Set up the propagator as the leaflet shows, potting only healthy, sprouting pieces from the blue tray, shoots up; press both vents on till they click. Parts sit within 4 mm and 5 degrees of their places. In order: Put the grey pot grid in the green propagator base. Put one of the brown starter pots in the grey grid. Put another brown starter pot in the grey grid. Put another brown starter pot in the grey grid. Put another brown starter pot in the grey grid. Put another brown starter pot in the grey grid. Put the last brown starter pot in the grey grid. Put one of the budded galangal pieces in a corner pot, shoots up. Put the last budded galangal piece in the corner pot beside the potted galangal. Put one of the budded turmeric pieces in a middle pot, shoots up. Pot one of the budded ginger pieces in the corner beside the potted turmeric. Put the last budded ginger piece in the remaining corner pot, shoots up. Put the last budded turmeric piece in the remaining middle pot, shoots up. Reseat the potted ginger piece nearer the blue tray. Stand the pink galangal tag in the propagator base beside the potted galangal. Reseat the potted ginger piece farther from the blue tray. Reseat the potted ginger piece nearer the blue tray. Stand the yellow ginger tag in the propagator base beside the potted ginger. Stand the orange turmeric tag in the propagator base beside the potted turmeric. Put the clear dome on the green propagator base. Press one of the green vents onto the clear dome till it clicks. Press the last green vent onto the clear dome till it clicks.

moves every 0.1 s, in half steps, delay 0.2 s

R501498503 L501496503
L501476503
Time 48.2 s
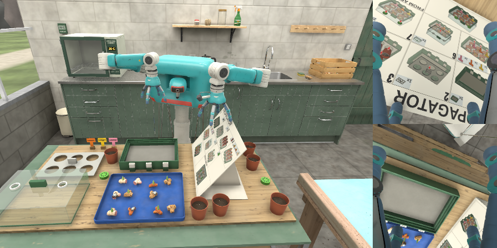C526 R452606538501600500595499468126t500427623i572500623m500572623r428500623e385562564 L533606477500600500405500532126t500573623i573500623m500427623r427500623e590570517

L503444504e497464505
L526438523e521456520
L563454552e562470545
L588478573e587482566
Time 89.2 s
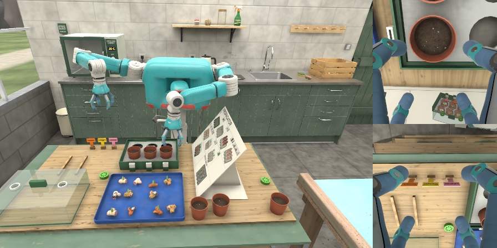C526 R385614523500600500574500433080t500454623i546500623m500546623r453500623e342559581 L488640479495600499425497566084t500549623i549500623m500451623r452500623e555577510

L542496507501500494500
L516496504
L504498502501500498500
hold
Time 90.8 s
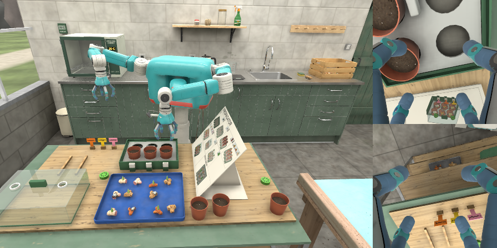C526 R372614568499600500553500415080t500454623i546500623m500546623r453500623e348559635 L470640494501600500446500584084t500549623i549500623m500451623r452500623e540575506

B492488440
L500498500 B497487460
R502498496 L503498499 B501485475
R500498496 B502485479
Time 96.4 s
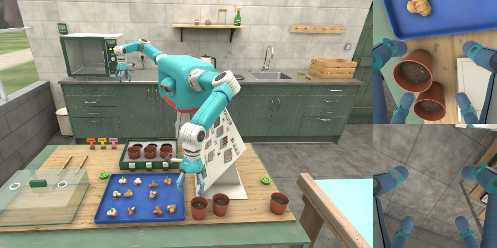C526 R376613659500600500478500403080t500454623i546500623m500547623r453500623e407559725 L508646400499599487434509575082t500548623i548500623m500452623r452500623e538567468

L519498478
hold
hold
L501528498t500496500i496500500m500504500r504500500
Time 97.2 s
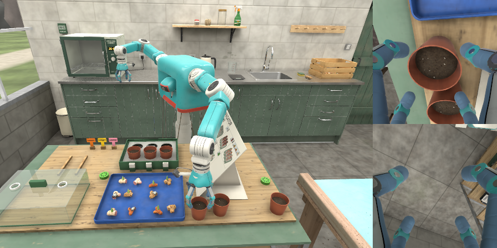C526 R376614659500600500478500403080t500454623i546500623m500547623r453500623e407559725 L512656394500599486432510572074t500544623i544500623m500456623r456500623e533576465

Lt500495500i495500500m500505500r505500500
Lt500495500i495500500m500505500r505500500
Lt500495500i495500500m500505500r505500500
Lt500495500i495500500m500505500r505500500
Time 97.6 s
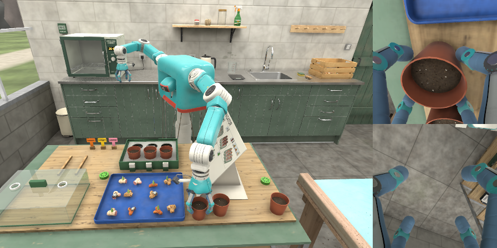C526 R376614659500600500478500403080t500454623i546500623m500547623r453500623e407559725 L512660393500599486431511572063t500538623i539500623m500461623r461500623e531579465

Lt500499500i499500500m500502500r501500500
Lt500495498i492500498m500508498r508500498
Lt500490497i485500496m500515496r514500496
Lt500487496i482500495m500518495r518500495
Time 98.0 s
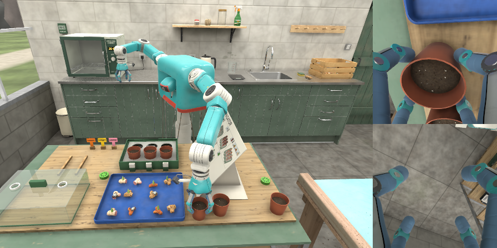C526 R376614659500600500478500403080t500454623i546500623m500547623r453500623e407559725 L512660393500599486431511572061t500537623i538500623m500462623r463500623e531578465

Lt500488497
hold
Lr516500496
hold
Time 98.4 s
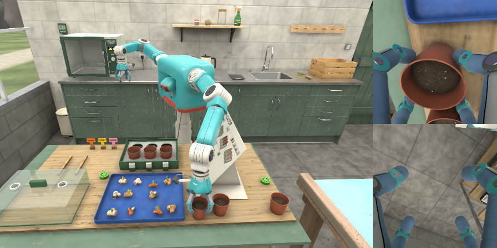C526 R376614659500600500478500403080t500454623i546500623m500547623r453500623e407559725 L513660393500599486431511572059t500536623i537500623m500463623r464500623e531578465

hold
L495466509
L484438521
L464432549
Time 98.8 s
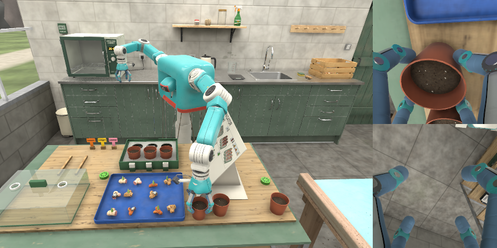C526 R376614659500600500478500403080t500454623i546500623m500547623r453500623e407559725 L512657394500599486431511572059t500536623i537500623m500463623r464500623e533576465

L442444578499498502500
L430458592
L427472597502498501500
L426478599
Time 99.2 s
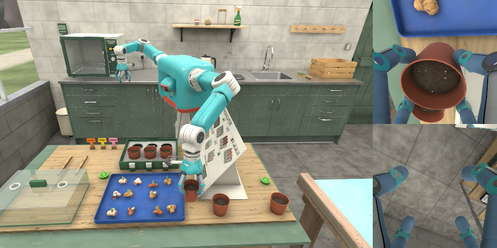C526 R376613659500600500478500403080t500454623i546500623m500547623r453500623e407559725 L501645409500599485430511571059t500536623i537500623m500463623r464500623e541564469

L426478599502498501500
L426478599500496500500
L426480599
L426480599502498501500
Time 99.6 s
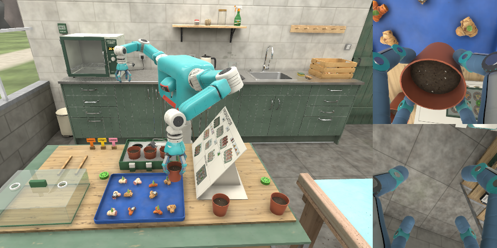C526 R376614659500600500478500403080t500454623i546500623m500547623r453500623e407559725 L484641430500599485429511570059t500536623i537500623m500463623r464500623e543562470

L426478599502498501500
L428478599e452500488
L426480599500498500500e441498486
L427478597
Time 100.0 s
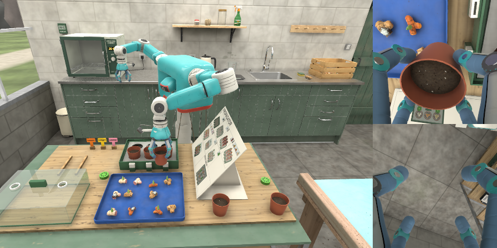C526 R377614659500600500478500403080t500454623i546500623m500547623r453500623e407559725 L468637452500599485428511569059t500536623i537500623m500463623r464500623e535562468

L427478597502498501500
L428480599502496501500
L428482599
L426492599e394504506
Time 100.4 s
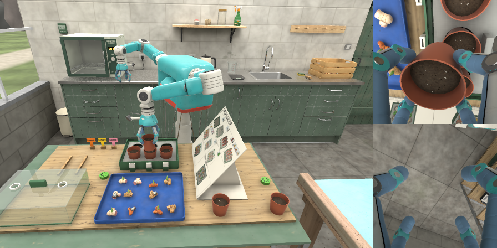C526 R376614659499600500478500403080t500454623i546500623m500547623r453500623e407559725 L451633473500599485427510567059t500536623i537500623m500463623r464500623e519563466

L429506593500498500500
L444536579
L459564558502498501500
L479566530
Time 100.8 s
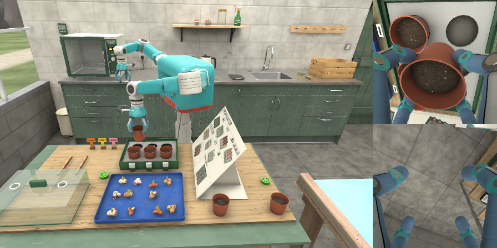C526 R376614659500600500478500403080t500454623i546500623m500547623r453500623e407559725 L436636493501599485426511566059t500536623i537500623m500463623r464500623e497566468

L495550509
L504524502
L502504501
hold
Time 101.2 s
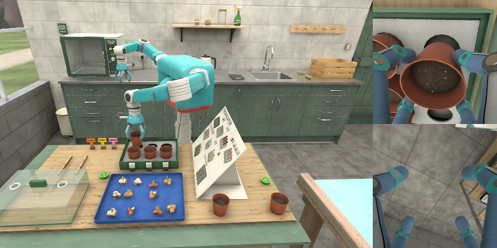C526 R376614659500600500478500403080t500454623i546500623m500547623r453500623e407559725 L433647497501599486426510566059t500536623i537500623m500463623r464500623e491572469

R502498501
L502502501
L502520501499500497500
L501538503497500496500
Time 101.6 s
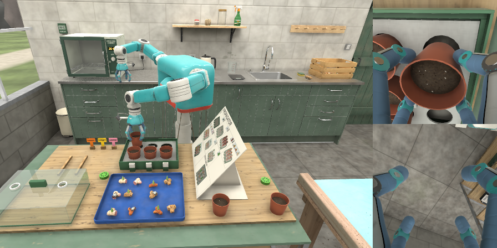C526 R376614659500600500478500403080t500454623i546500623m500547623r453500623e407559725 L433647497500599486426510566059t500536623i537500623m500463623r464500623e491573469

L498538504497500496500
L499530502
L501516503498500499500
hold
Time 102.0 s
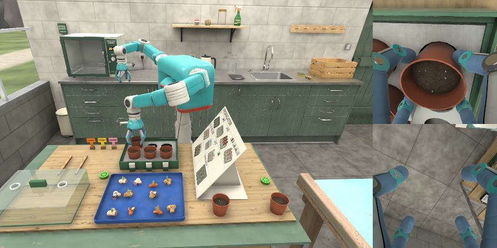C526 R376614659500600500478500403080t500454623i546500623m500547623r453500623e407559725 L433656497503599485426513566059t500536623i537500623m500463623r464500623e488577469

hold
hold
L502500501t500494499i491500498m500509498r508500498
Lt500501500i499500500m500501500r501500500
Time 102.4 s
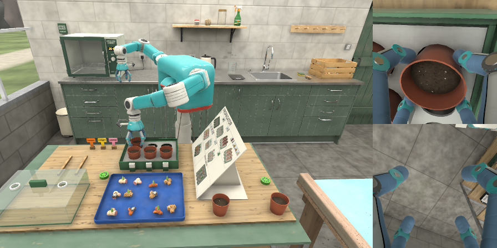C526 R376614659500600500478500403080t500454623i546500623m500547623r453500623e407559725 L433656498503599484426513566058t500535623i536500622m500463623r464500623e487578470

Lt500502500i501500500m500499500r499500500
Lt500503500i503500500m500497500r497500500
L502498501t500503500i503500500m500496500r496500500
L502490501t500508500i508500500m500492500r492500500
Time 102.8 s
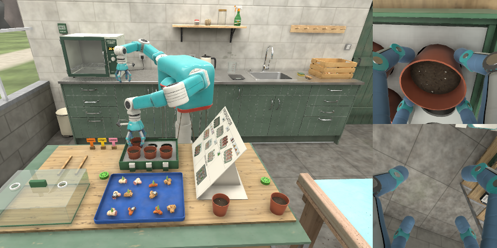C526 R376614659500600500478500403080t500454623i546500623m500547623r453500623e407559725 L433657498503599484426513566063t500538623i539500623m500462623r462500623e487578470

L503460499t500509500i508500500m500492500r491500500
L504430493
L519410474503500499500e541444491
L538406455504498497500
